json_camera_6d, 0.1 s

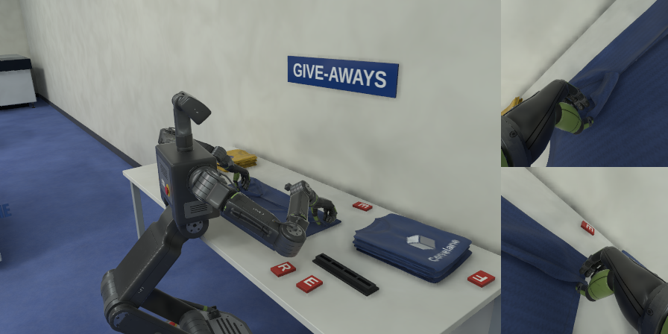R 299 222 1707, 17 89 42, 80 -37 47, 20, tips 15 28 125, 21 63 125, 4 63 125, -12 64 122, -28 65 109. L -41 105 2058, 7 94 34, -89 21 -41, 21, tips 15 -28 125, 20 -63 125, 4 -64 126, -13 -63 121, -27 -66 109. Base. Camera 828, -3 -94 -34
{"right": {"position": [0.299, 0.222, 1.707], "rotation": [-0.571, -0.256, 0.780, 0.803, -0.371, 0.466], "gripper": 0.020, "thumb": [0.015, 0.028, 0.125], "index": [0.021, 0.063, 0.125], "middle": [0.004, 0.063, 0.125], "ring": [-0.012, 0.064, 0.122], "little": [-0.028, 0.065, 0.109]}, "left": {"position": [-0.041, 0.105, 2.058], "rotation": [0.458, 0.275, -0.845, -0.886, 0.215, -0.410], "gripper": 0.021, "thumb": [0.015, -0.028, 0.125], "index": [0.020, -0.063, 0.125], "middle": [0.004, -0.064, 0.126], "ring": [-0.013, -0.063, 0.121], "little": [-0.027, -0.066, 0.109]}, "base": [0.000, 0.000, 0.000]}

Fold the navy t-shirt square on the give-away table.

{"right": {"position": [0.298, 0.222, 1.706], "rotation": [-0.571, -0.255, 0.780, 0.803, -0.371, 0.467], "gripper": 0.025, "thumb": [0.015, 0.027, 0.125], "index": [0.021, 0.067, 0.125], "middle": [0.004, 0.067, 0.125], "ring": [-0.012, 0.067, 0.122], "little": [-0.028, 0.069, 0.109]}, "left": {"position": [-0.041, 0.104, 2.056], "rotation": [0.458, 0.275, -0.845, -0.886, 0.214, -0.410], "gripper": 0.024, "thumb": [0.015, -0.027, 0.125], "index": [0.021, -0.066, 0.125], "middle": [0.004, -0.067, 0.125], "ring": [-0.013, -0.067, 0.121], "little": [-0.027, -0.069, 0.109]}, "base": [0.000, 0.000, 0.000]}
